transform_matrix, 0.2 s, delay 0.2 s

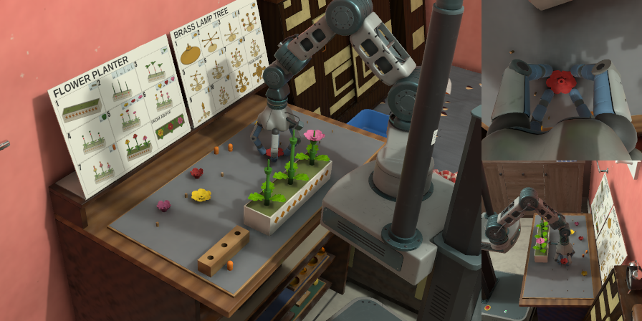R 517 -23 31, 0 0 -100, 73 68 0, 52, tips 0 -36 157, 36 0 157, 0 35 157, -37 0 157. Camera -588 1130 1089, 61 -56 -57, -67 -74 1
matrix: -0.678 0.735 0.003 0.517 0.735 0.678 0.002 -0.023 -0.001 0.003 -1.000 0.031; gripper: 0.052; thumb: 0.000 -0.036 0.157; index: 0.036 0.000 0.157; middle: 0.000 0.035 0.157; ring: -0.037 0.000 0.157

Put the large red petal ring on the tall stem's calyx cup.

matrix: -0.678 0.735 0.003 0.516 0.735 0.678 0.002 -0.022 -0.001 0.003 -1.000 0.049; gripper: 0.037; thumb: 0.000 -0.033 0.156; index: 0.030 0.000 0.155; middle: 0.000 0.029 0.155; ring: -0.031 0.000 0.156
